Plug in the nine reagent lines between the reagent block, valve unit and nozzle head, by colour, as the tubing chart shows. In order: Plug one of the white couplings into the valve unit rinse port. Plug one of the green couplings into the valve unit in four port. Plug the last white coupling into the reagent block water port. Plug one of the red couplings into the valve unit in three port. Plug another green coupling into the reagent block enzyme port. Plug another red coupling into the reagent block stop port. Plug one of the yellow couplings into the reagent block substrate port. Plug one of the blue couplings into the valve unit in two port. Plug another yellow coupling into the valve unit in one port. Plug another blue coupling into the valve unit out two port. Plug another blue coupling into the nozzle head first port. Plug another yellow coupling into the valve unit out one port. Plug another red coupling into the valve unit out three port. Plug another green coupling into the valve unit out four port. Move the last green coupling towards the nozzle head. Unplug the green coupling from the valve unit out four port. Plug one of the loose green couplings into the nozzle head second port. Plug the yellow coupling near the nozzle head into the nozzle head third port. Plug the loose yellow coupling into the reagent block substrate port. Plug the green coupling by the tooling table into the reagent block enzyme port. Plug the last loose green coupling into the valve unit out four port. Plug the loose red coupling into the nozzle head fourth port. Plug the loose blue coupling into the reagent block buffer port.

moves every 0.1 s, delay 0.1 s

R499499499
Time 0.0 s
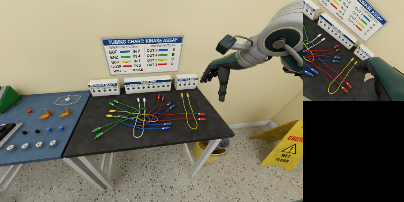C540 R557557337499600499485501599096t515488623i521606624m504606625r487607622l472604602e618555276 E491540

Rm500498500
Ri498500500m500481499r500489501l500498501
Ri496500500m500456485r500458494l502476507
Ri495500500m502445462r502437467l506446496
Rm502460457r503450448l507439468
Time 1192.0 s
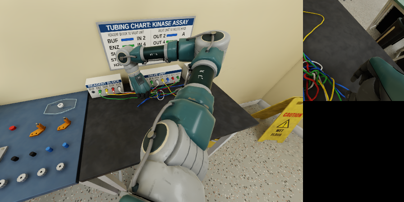C546 R492606365496596528560524424011t515528624i515565625m506544574r490540566l479539560e549538344 E428546

R500509499
R500509499
R501509499
R501508499
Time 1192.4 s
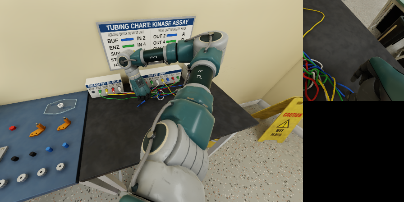C546 R492610365496596528560524424011t515528624i515565625m506544574r490540566l479539560e549538344 E428546

R501508499
R501508499
R501505499
hold
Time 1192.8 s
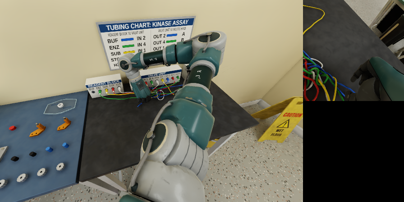C546 R492614365496596528560524424011t515528624i515565625m506544574r490540566l479539560e548538345 E428546

hold
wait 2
R500506499
R500513499
R500514501
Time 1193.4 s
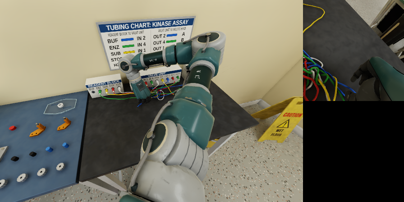C546 R492616366496596528560524424011t515528624i515565625m506544574r490540566l479539560e548539345 E428546

R500510502
R500505501
hold
R500500499
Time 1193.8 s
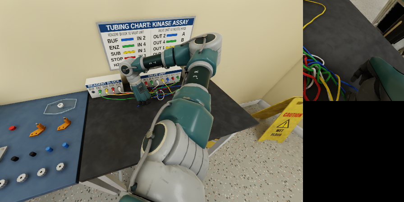C546 R492619366496596528560524424011t515528624i515565625m506544574r490540566l479539560e547540346 E428546

hold
Rt500502500i500499500
Rt500505500i500497500
Ri500497500
Rt500504500i500497500
Rt500503500i500496500
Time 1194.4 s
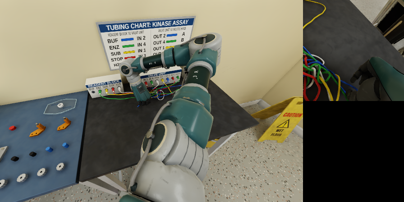C546 R492619366496596528560524424005t515533624i516562625m506544574r490540566l479539560e547540346 E428546

Rt500503500
Rt499503500i500496500
Rt499504500i500496500
Rt500504500i501496500
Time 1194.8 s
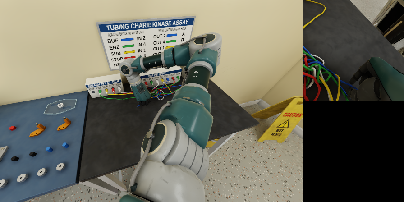C546 R492619366496596528560524424000t515536624i516557625m506544574r490540566l479539560e547540346 E428546

Rt500504500i500496500
Rt500504500i500496500
Rt500504500i500496500
Rt500504500i501495499
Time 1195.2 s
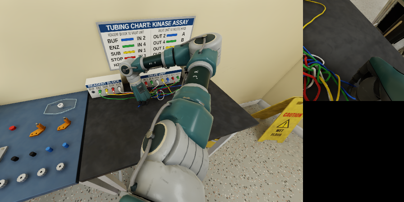C546 R492619366496596528560524424000t515540625i516554626m506544574r490540566l479539560e547540346 E428546

Rt500506500i501494499
Ri501494498
Rt500507499
Rt501510496i502490497r500500499l500500499
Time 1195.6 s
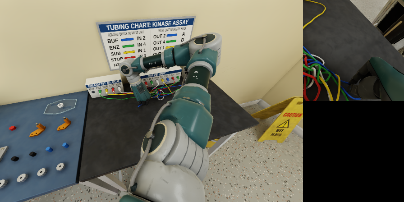C546 R492619366496596528560524424000t515542626i516554626m506544574r490540566l479539560e547540346 E428546

Rt503526489i505474488m500500497r500500497l500500497
Rt505539480i508462478
Rt505542477i508460474m501500497r500500497l501500497
Rm501500497r500500497l501501498
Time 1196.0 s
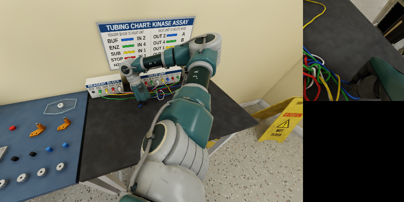C546 R492619366496596528560524424000t515544625i517553626m506544571r490540563l479539557e547540346 E428546

Rm500500497r500500497l501501498
Rm500500497r500500497l500500498
Rm500500497r500500497l500500498
Rm500500497l500500498
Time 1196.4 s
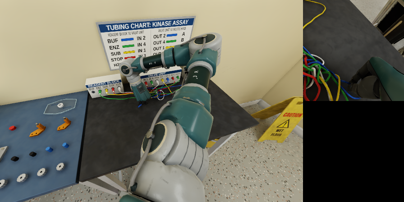C546 R492619366496596528560524424000t515544625i517553626m506544567r490540560l479540554e547540346 E428546

R500499499500501500500m500500497r500501497l500501498
R499499498501505500500m500500497l500501498
R499499498502510501500m500501498
R499499497503513501500r499501499l500501499
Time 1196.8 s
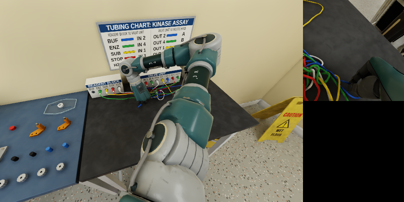C546 R492619366498596529554525420000t515544625i517553626m506544563r491541557l478541552e547540346 E428546

R499498497503515501500m500501499
R498498497502515501500r499501499
R498499497503514500500r500501499
R498499497503514500500
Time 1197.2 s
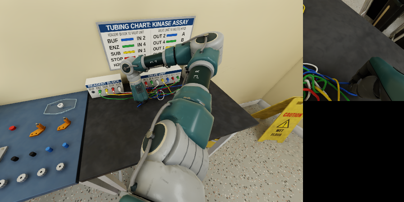C546 R491619366504594533536529411000t515544625i517553626m506545563r490542556l478542551e547539345 E428546

R498498497503515501500r500501500
R499498497503515500500
R499499497503514500500
R499499497502514500500e502501499
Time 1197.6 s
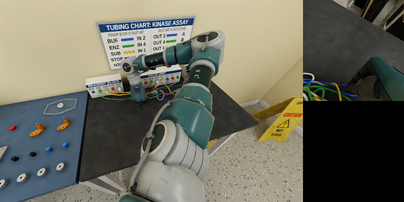C546 R491618365511593535516533407000t515544625i517553626m506545563r490543556l478542551e548538345 E428546

R499498498502514500500
R498498498503515500500
R498499497503515499500
R498499497503514499500
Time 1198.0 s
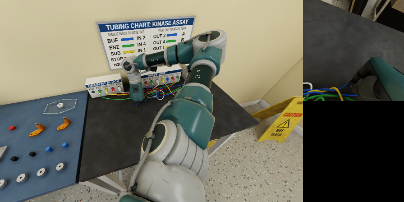C546 R491618365520591535496537407000t515544625i517553626m506545563r490543556l478542551e549537344 E428546

R498498497502514499500
R498498498502515499500
R498499498503515499500
R499499498503514499500
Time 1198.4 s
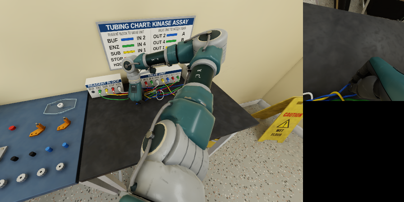C546 R490617364529590533477540411000t514544625i517553626m506545563r490543556l478542551e549537344 E428546

R498498497502514499500
R498498497502515499500
R498498498502515498500
R499498498502514498500e501502500
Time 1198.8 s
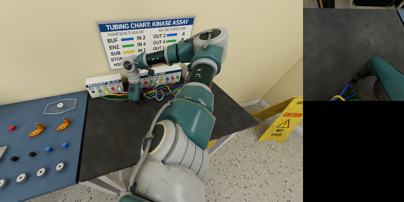C546 R490617364538588529460544420000t514544625i517553626m506545563r490543556l478542551e549536344 E428546

R498498498502514499500
R498499498502513499500
R499499498502511498500
R499499498501507499500
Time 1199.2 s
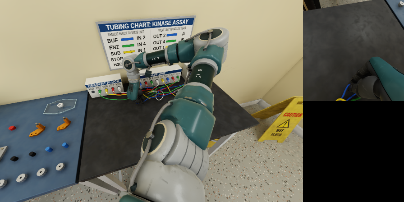C546 R490616363545586523446547430000t514544625i517553626m506545563r490543556l478542551e549536344 E428546

hold
R500499498
hold
hold
R499499496
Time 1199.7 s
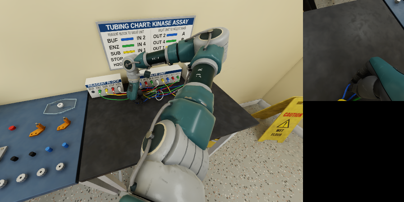C546 R489616363545586522445547431000t514544625i517553626m506545563r490543556l478542551e549536344 E428546

R497498495
R496497494
R496498494
R496498493
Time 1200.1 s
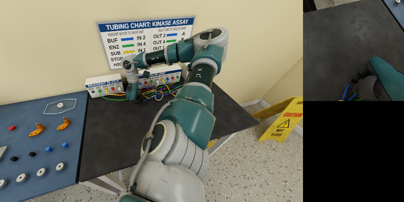C546 R488616362545586523445547431000t514544625i517553626m506545563r490543556l478542551e549536344 E428546

R496498493
R496498493i508460475
R496498494
R496498494
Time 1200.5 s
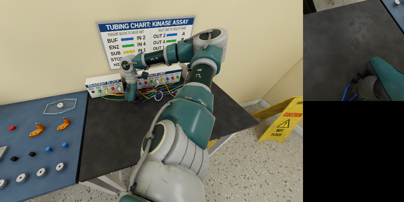C546 R487615360545586523445547431000t514544625i517553626m506545563r490543556l478542551e548536344 E428546

R496498493
R496498493
R496498493
R496498493
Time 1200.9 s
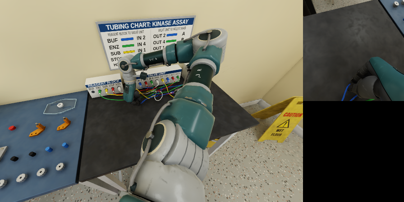C546 R485615358545586523445547431000t514544625i517553626m506545562r490543556l478542551e548537344 E428546

R496498493
R496498493
R495498493
R495498493
